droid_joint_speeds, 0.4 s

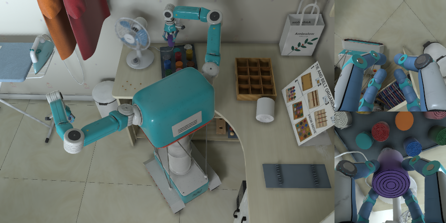R joints 118 67 -98 91 -63 87 139, 499 -272 239, 2 0 -100, 9 100 0, 45, tips 0 -28 123, 30 0 123, 0 30 123, -29 0 123. L joints 92 126 -83 114 -70 92 60, 278 559 198, -1 0 -100, 60 80 0, 20, tips 0 17 123, 17 0 123, 0 -17 123, -17 0 123. Torso joints 321. Base. Camera -904 489 1621, 53 -25 -81, -51 -86 -7

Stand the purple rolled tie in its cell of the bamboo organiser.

[0.00, 0.01, 0.00, 0.01, 0.00, 0.00, 0.00, 0.76, 0.000, 0.000, 0.000, 0.000, 0.000, 0.000, 0.000, 0.000, 0.000, 0.000, 0.000, 0.000, 0.00, 0.00, 0.00, 0.00, 0.00, 0.00, 0.00, 0.84, 0.000, 0.000, 0.000, 0.000, 0.000, 0.000, 0.000, 0.000, 0.000, 0.000, 0.000, 0.000, 0.000, 0.010, 0.016, -0.434]
